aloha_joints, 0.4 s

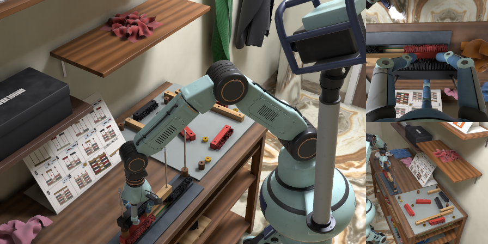R joints -24 33 91 -5 49 -3, 491 220 145, 1 -1 -100, 86 51 1, 52, tips 0 -33 146, 28 14 146, -33 18 147. Torso joints 285. Base. Camera 220 1181 1289, 10 -78 -61, -99 -12 -1
[-0.420, 0.581, 1.585, -0.084, 0.851, -0.061, 0.36, 0.000, -0.033, 0.146, 0.028, 0.014, 0.146, -0.033, 0.018, 0.147, 0.285, 0.000, 0.000, 0.000]

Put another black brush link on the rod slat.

[-0.417, 0.617, 1.599, -0.089, 0.797, -0.057, 0.26, 0.000, -0.029, 0.145, 0.021, 0.014, 0.144, -0.021, 0.012, 0.144, 0.285, 0.000, 0.000, 0.000]
